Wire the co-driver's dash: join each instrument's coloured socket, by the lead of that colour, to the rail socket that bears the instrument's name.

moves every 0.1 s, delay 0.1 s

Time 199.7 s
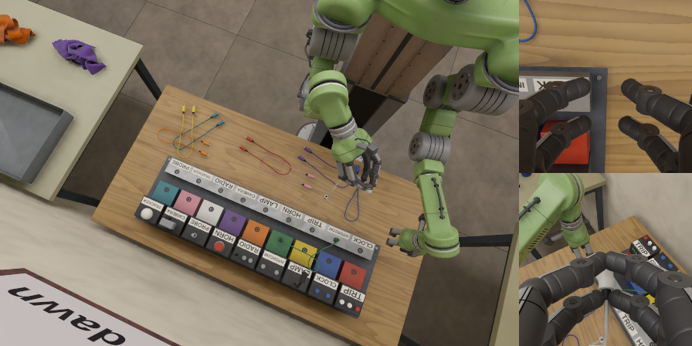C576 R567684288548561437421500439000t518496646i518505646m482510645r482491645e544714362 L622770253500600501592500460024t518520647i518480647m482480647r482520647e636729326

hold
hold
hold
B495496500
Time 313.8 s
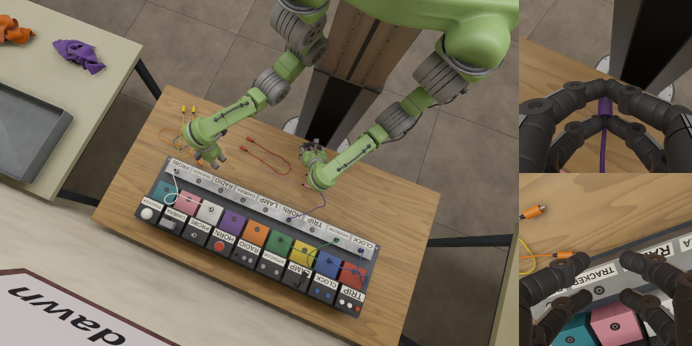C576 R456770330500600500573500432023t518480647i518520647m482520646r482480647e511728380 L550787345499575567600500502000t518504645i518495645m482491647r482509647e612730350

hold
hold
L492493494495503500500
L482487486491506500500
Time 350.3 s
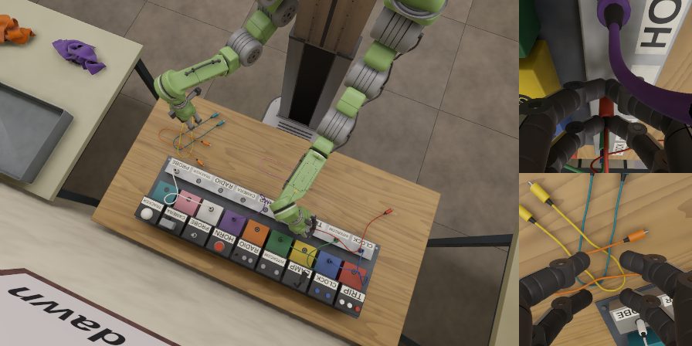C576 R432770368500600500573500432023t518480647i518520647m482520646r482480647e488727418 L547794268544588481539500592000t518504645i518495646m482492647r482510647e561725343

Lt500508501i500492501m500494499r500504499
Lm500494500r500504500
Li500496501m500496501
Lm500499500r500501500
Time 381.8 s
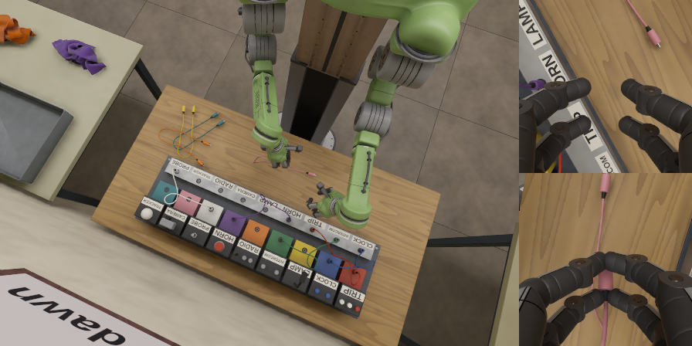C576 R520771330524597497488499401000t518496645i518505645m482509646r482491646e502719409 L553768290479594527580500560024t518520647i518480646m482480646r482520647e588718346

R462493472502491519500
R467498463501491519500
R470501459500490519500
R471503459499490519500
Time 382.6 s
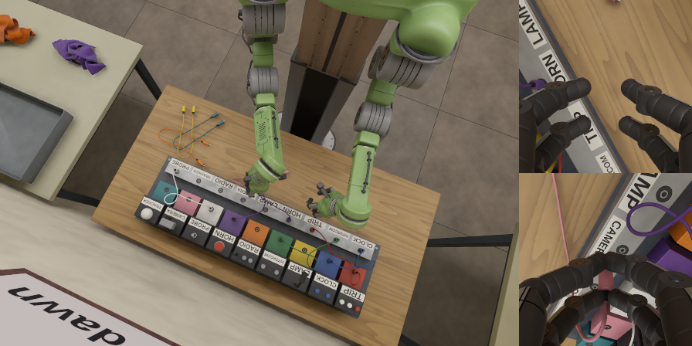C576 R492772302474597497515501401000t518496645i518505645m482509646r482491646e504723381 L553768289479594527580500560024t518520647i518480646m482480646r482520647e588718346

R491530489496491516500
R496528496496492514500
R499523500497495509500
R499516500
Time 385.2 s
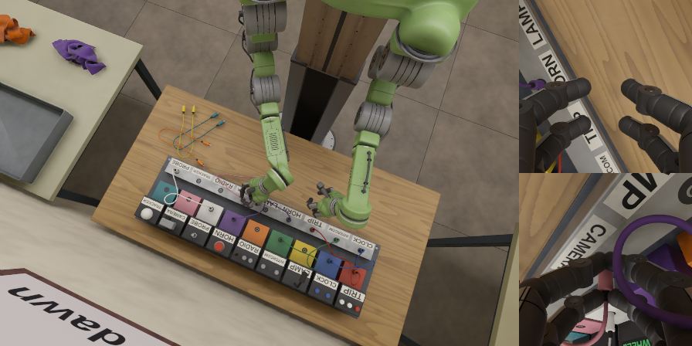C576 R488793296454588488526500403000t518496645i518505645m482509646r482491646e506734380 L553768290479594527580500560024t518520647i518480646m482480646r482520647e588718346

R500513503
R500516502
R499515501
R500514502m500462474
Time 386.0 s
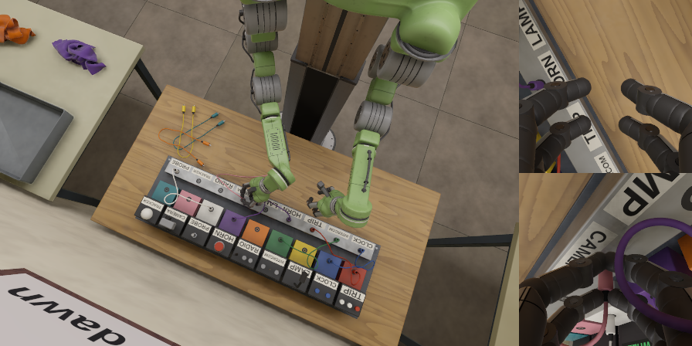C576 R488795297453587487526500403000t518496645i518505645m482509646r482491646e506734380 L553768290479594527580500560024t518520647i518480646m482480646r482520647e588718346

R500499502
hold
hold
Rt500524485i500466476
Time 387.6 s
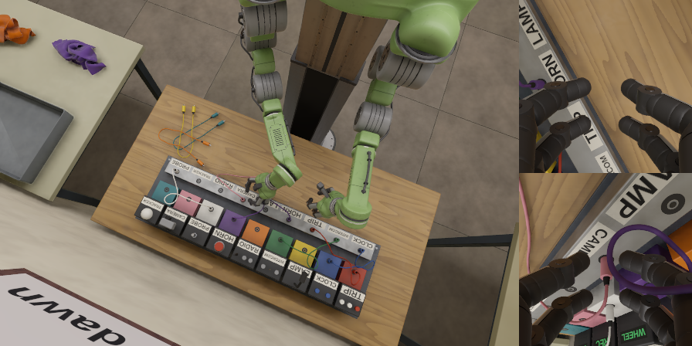C576 R495786299456589488526500404023t518480646i518519647m482520647r482480646e507732382 L553768289479594527580500560024t518520647i518480646m482480646r482520647e588718346

R513476506504503483500
R515478509505504481500
R516483513505504480500
R518489515505503480500
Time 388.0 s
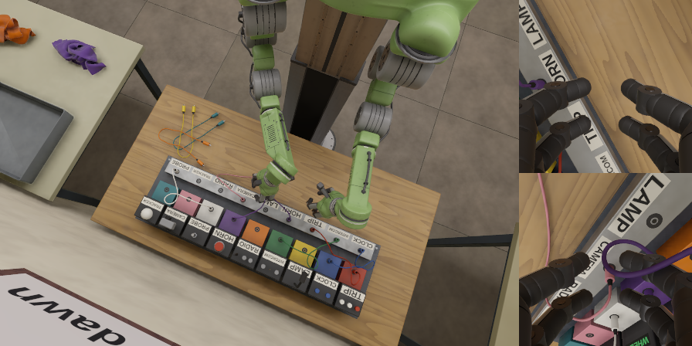C576 R501776301477597494522499402024t518480646i518520647m482520647r482480646e506726381 L553768289479594528580500560024t518520647i518480646m482480646r482520647e588718346

R518494517505503480500
R518496518505504479500
R517499518504504479500e494499509
R516500518504503479500e495504510
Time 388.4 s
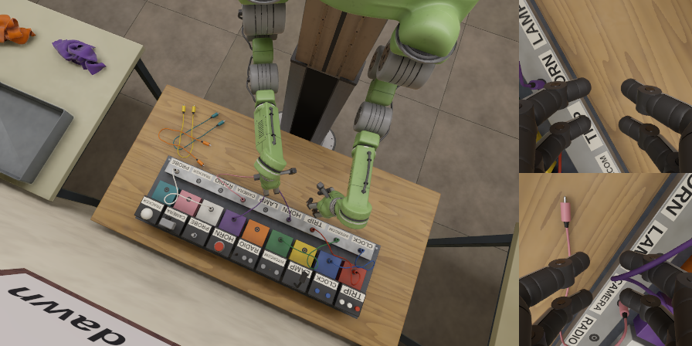C576 R510774308505600501517500402024t518480646i518520647m482520647r482480646e503722384 L553768289479594527580500560024t518520647i518480646m482480646r482520647e588718346

R515501518503503480500e495503512
R515502518503504480500e496504513
R516503519503503480500i500500499
R516503520503503479500
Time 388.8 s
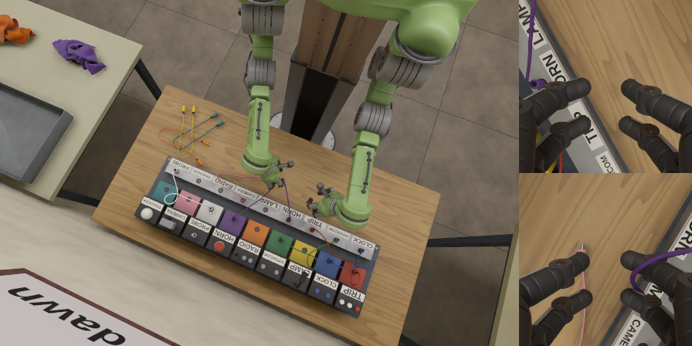C576 R517775315533594504512500401025t518480646i518521647m482521647r482480646e502723389 L553768289479594527580500560024t518520647i518480646m482480646r482520647e588718346

R515502519502503479500m500499500
R515503520502503480500i500495499
R514503519501502482500i500491498
R513502518500502484500i500486498
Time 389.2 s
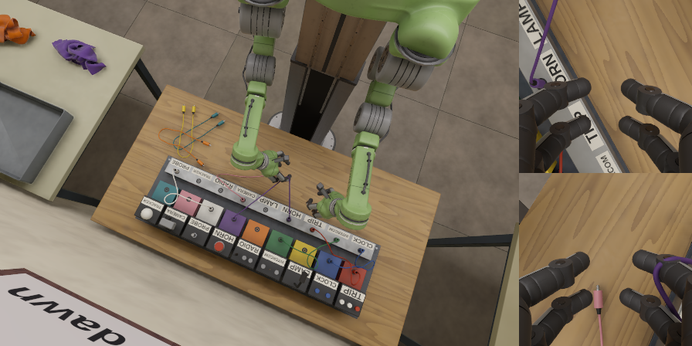C576 R524776322558581505507501400036t518480646i518532648m482520647r482480646e501724395 L553768289479594528580500560024t518520647i518480646m482480646r482520647e588718346

R509500514499500490500i500480497
R505498510498499496500i500475497
Ri500471495
Ri500467494
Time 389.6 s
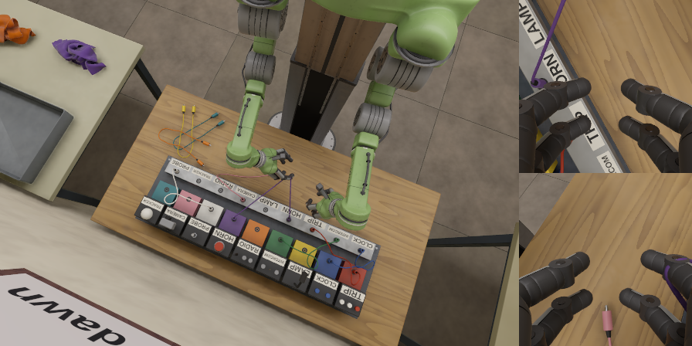C576 R526777324568574505504503400042t518480646i518538648m482520647r482480646e501725397 L553768289480594528580500560024t518520647i518480646m482480646r482520647e588718346

R502499507496497500500i500464493
R495507506496496496500i500462492
R488517507497494492500i500461491
R482524507497493489500i500462489
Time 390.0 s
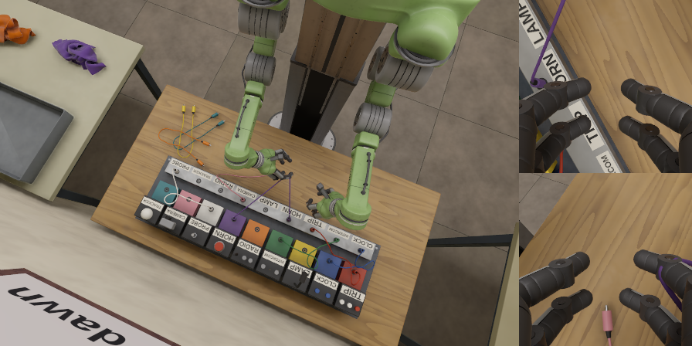C576 R524779324571571505505503400033t518480646i518529648m482520647r482480646e501725397 L553768289479594528580500560024t518520647i518480646m482480646r482520647e588718346

R479528506498494488500i500466489
R479529506498494488500i500469489
R482528506499494488500
R485524506499494489500i500475490
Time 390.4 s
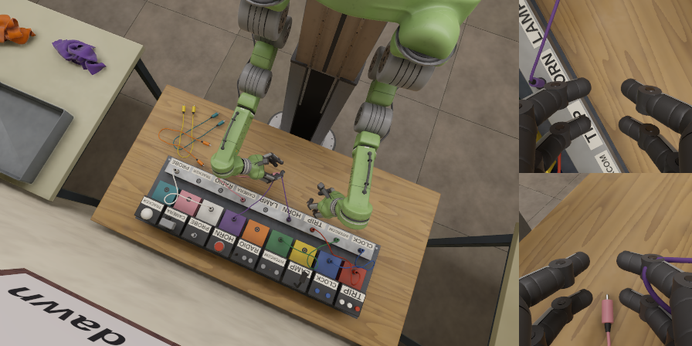C576 R518789324581557511512501401021t518480646i518517646m482520647r482480646e496729387 L553768289479594527580500560024t518520647i518480646m482480646r482520647e588718346

R489519506499495490500i500477490
R493511507499497494500i500478491
Ri500479491
R498502508i500481492
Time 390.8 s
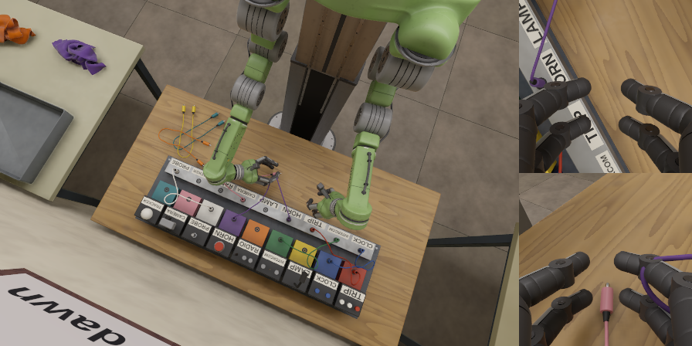C576 R514795324587547515517501401019t518480646i518515645m482520647r482480646e490732378 L553768289479594528580500560024t518520647i518480646m482480646r482520647e588718346

Ri500482493
R498503507t500502500i500490497m500497500r500502500
R496509507499500500500t500502499i500494499m500496499r500504499
R494515507499501500500t500511496i500484495m500484494r500516494
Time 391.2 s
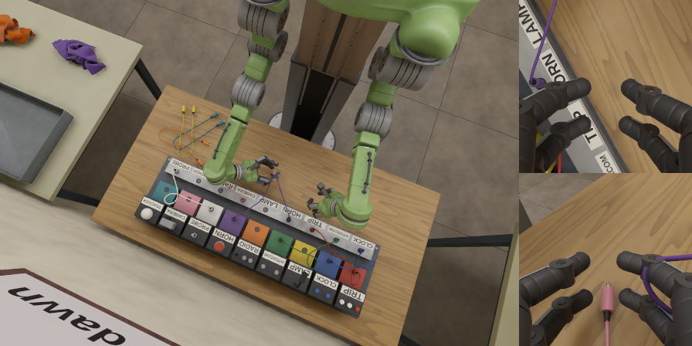C576 R515795324587547515517501401021t518481646i518518646m482518647r482481646e490732378 L553768289479594528580500560024t518520647i518480646m482480646r482520647e588718346

R495518506499502501500t500501500i500498500m500499500r500501500
R496518506499502501500t500506498i500484495m500490496r500509497
R497516506499502501500t500497502i500498500m500506503r500494503
R498512505499502501500t500503500i500486496m500495499r500505499
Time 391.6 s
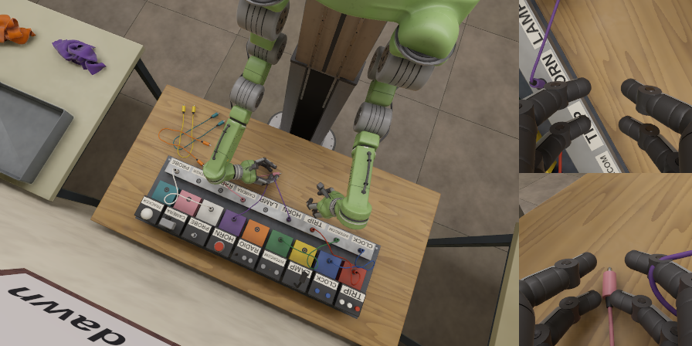C576 R513802325587547512514500401021t518487644i518524647m482509644r482490644e490735377 L553768289479594528580500560024t518520647i518480646m482480646r482520647e588718346

R499508506t500508497i500476492m500488495r500512495
Rt500512495i500470489m500482492r500518492
Rt500494503i500490500m500508503r500492503
Rt500490504m500510503r500491503
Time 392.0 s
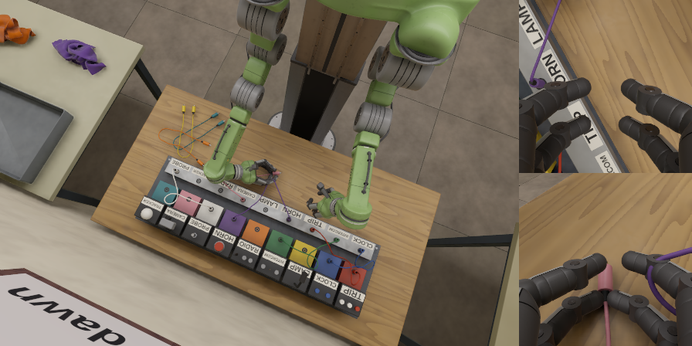C576 R513804324587548510512500401009t518495642i518520645m482508644r482491644e489736378 L553768289479594528580500560024t518520647i518480646m482480646r482520647e588718346

Rt500490504i500492501m500512504r500489504
Ri500487498m500506501r500495501
Ri500484497m500501500r500499500
Ri500481496r500501499
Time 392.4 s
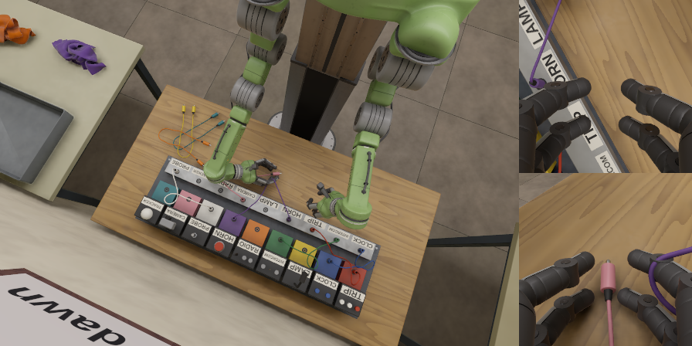C576 R513804325587548511512500401027t518484647i518527649m482518647r482482647e490736378 L553768289479594527580500560024t518520647i518480646m482480646r482520647e588718346

Ri500480495m500498500r500502500
Ri500480494
R499501505499500500500i500487497
R500501505499501500500i500490497m500498499
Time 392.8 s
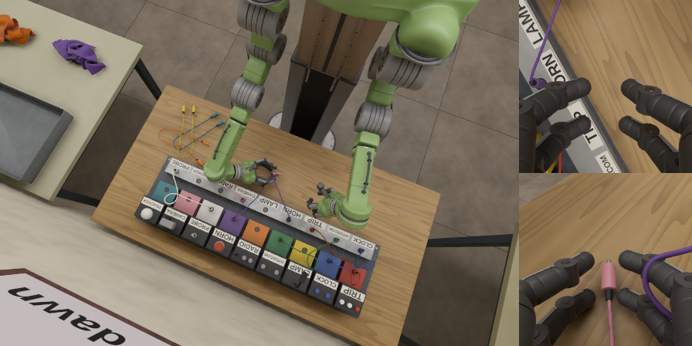C576 R513804325587548510512500401018t518484647i518518647m482517647r482483647e490736378 L553768289479594528580500560024t518520647i518480646m482480646r482520647e588718346

R501501505500501500500
R501502504
Rr500500499
R500503503
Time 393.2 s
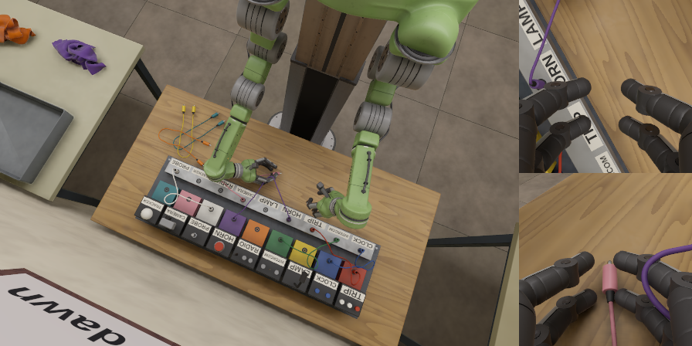C576 R513804325588547509510500401015t518484647i518514646m482515646r482484647e490736379 L553768290479594527580500560024t518520647i518480646m482480646r482520647e588718346

Rt500502500i500497500m500499501r500503500
Rt500505500i500501500m500496500r500504500
Rt500505500i500502501
Rt500505500m500495500r500506500
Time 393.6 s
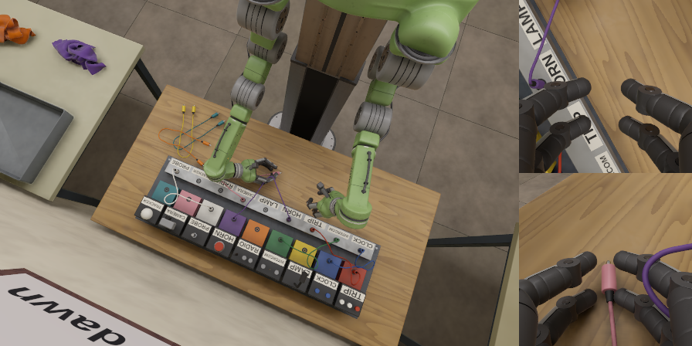C576 R513804326588547509510500401013t518487647i518516646m482514647r482484647e490736379 L553768290479594527580500560024t518520647i518480646m482480646r482520647e588718346

Rt500505500m500495500
Rt500505500m500495500r500506500
Rt500505500m500495500r500507499
Rt500505500m500495500r500508499
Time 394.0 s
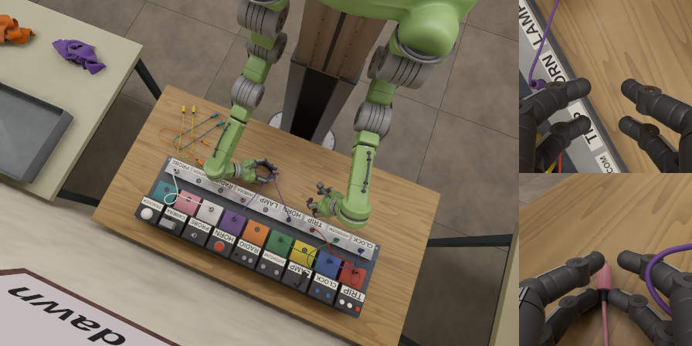C576 R513804326588547509510500401009t518493647i518518647m482509647r482486648e490736379 L553768290479594527580500560024t518520647i518480646m482480646r482520647e588718346

Rt500505500m500495500
Rt500502499i500495498m500496498r500506497
Rt500510495i500482493m500484492r500520491
Rt500518489i500469485m500471482r500533482
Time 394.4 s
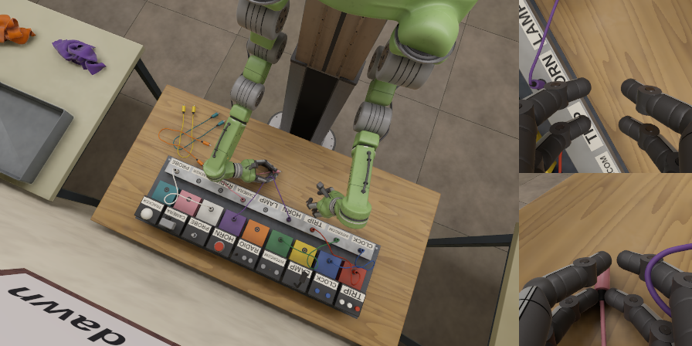C576 R513804326588547509510500401002t518498646i518517647m482506647r482486648e490736379 L553768290479594527580500560024t518520647i518480646m482480646r482520647e588718346

Rt500523484i500462477m500463473r500543472
Rm500463473
R501502502
R501495502e503503506 Le500499500
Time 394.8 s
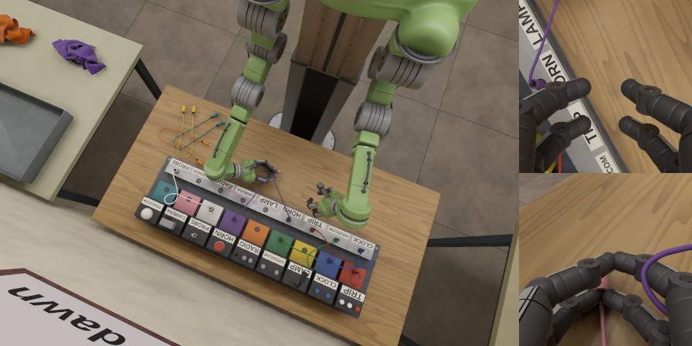C576 R513804326588547509511500401000t518503644i518512645m482504646r482487647e490736379 L553768290479594527580500560024t518520647i518480646m482480646r482520647e588718346

R501488501499500501500r500542473
R502481501498500506500
R504478502498500511500
R505477501498500516500
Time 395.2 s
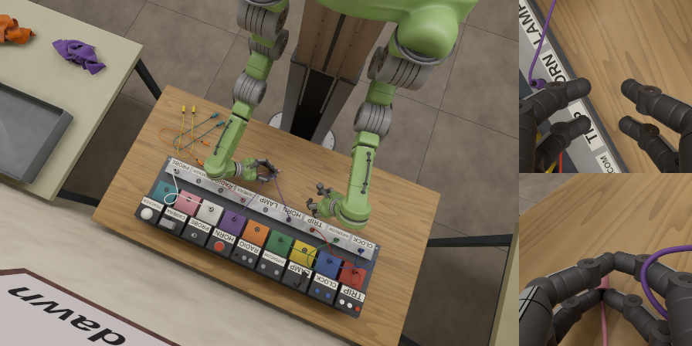C576 R514799325585552509510500401000t518502644i518512645m482505647r482488647e492736382 L553768289479594528580500560024t518520647i518480646m482480646r482520647e588718346

R505477500498500518500
R505477500498500517500
R504479500499500515500
R502486500499500509500
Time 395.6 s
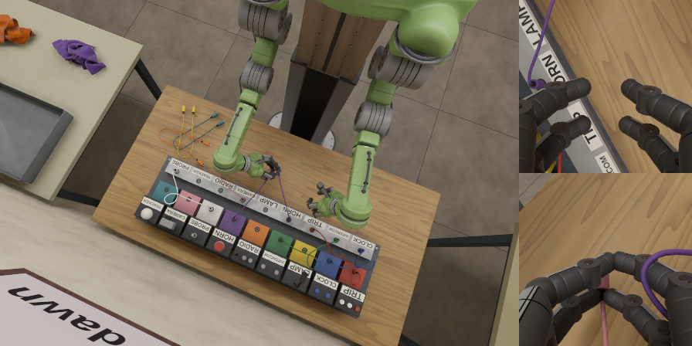C576 R515790325570571507510500401000t518503644i518512645m482505647r482488647e498732391 L553768290479594528580500560024t518520647i518480646m482480646r482520647e588718346

R501494501
hold
hold
hold
